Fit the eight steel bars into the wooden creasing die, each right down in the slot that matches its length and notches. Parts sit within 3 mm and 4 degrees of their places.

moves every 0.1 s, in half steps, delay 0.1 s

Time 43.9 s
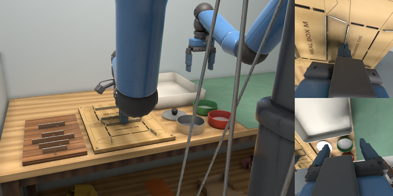C521 R555577539500600500595500532094e581541467 L480611481500600500535500406001e493557402

hold
hold
hold
hold
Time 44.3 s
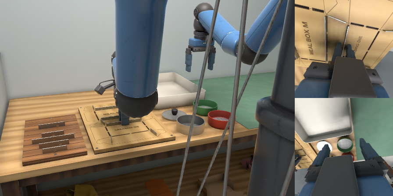C521 R555577539500600500595500532094e581541467 L480612481500600500535500406018e493557402

L500496500
L500482500
L496470498
L483468493
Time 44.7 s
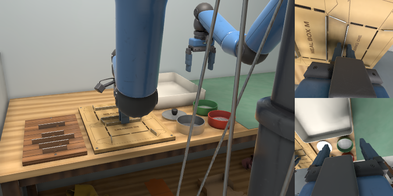C521 R555577539500600500595500532094e581541467 L480608481500600500535500406018e493557402

L464474484
L433484472
L407494458
L391500450
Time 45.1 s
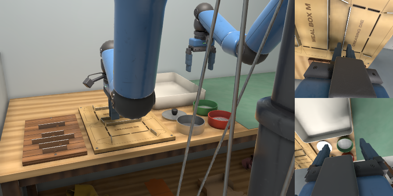C521 R556577539500600500595500532094e581541467 L469605476500600500535500406018e492557401

L384500448
L381500447
L382500449
L390500453
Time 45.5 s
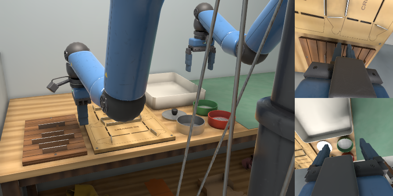C521 R555577539500600500595500532094e581541467 L440605463501600500535500406018e485557398

L402500459
L429502469
L454502481
L479504491
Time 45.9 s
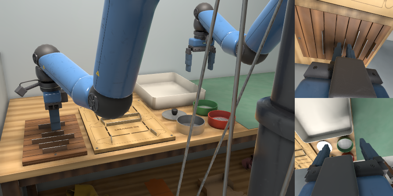C521 R555577539500600500595500532094e581541467 L425605457501600500535500406018e479556398

L493504497
hold
hold
hold
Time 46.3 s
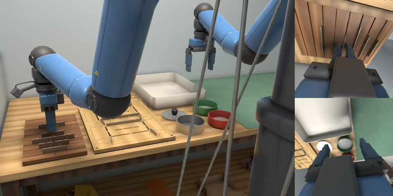C521 R555577539500600500595500532094e581541467 L423606456500600500535500406018e478556399

hold
hold
hold
L501510502
L503518500
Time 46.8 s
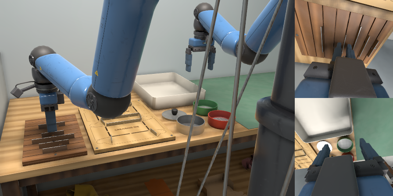C521 R555577539500600500595500532094e581541467 L423606456500600500535500406018e478556399

L502518499
L500514500500500500482
L500508500
hold
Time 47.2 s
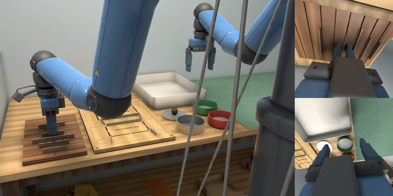C521 R555577539500600500595500532094e581541467 L424610456500600500535500406018e479556398

hold
hold
hold
L500498500
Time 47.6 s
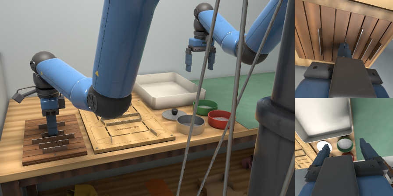C521 R555577539500600500595500532094e581541467 L424610456500600500535500406001e479556398

L500488500
L500478500
L500470500
L503466500500498500500
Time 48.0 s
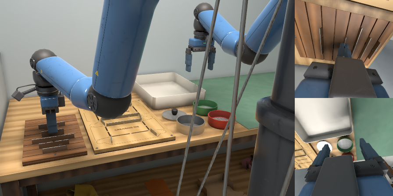C521 R555577539500600500595500532094e581541467 L424608456500600500535500406001e479556398

L515472504500490500500
L533484508500480500500
L562494515500464500500
L587498522500450500500
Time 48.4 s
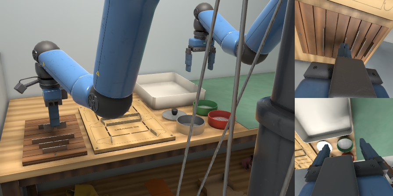C521 R555577539500600500595500532094e581541467 L429602458500600500545500411001e482557397

L601500528500442500500
L607500529499436498500
L609500528499434498500
L610500530502434499500
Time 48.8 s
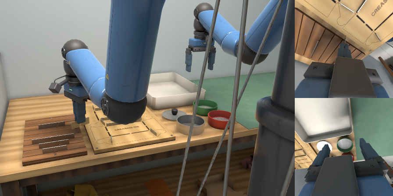C521 R555577539500600500595500532094e581541467 L448602463499600500576500435001e488558395

L610500530502434499500
L608500531499434498500
L610500530499434498500
L608500531502436499500
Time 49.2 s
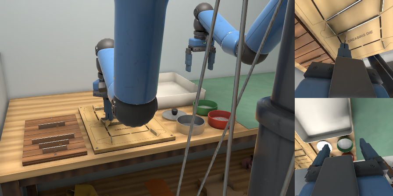C521 R555577539500600500595500532094e581541467 L472602470499600500598501479001e493559394

L600498530502440499500
L589500525500446497500
L566506517500460497500
L541512513500476500500
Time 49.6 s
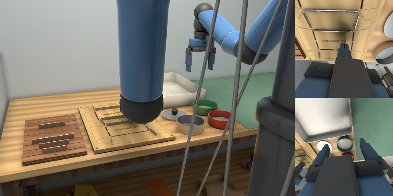C521 R555577539500600500595500532094e581541467 L496602476500600500596500527001e497558398

L519512506500488500500
L505510504
hold
hold
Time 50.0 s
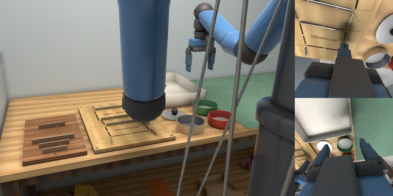C521 R555577539500600500595500532094e581541467 L499605477500600500594501535001e498558399

hold
hold
hold
L500508500
L500518500
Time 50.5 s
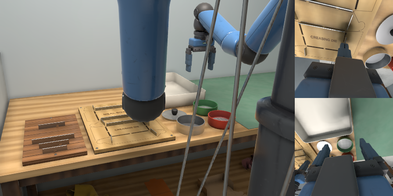C521 R555577539500600500595500532094e581541467 L499605478500600500594500535001e498558399

L500518500
L500514500
L500512500
L500512500
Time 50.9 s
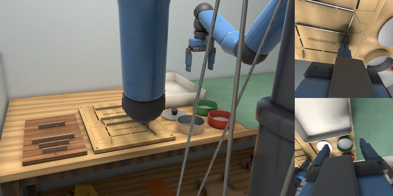C521 R555577539500600500595500532094e581541467 L499609478500600500594500535001e498558398

L500512500
L502512499
L500508500
hold
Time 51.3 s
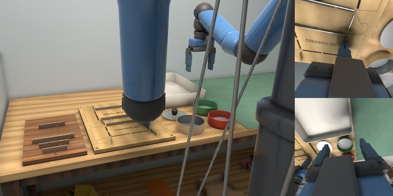C521 R555577539500600500595500532094e581541467 L499611478500600500594500535001e498558398

hold
hold
L500502500500500500517
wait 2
L500502500
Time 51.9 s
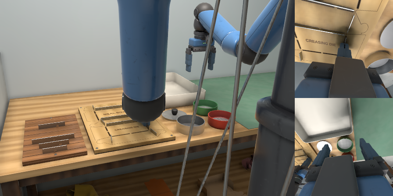C521 R555577539500600500595500532094e581541467 L499612478500600500594500535016e498558398

hold
hold
L500490500
L500476500
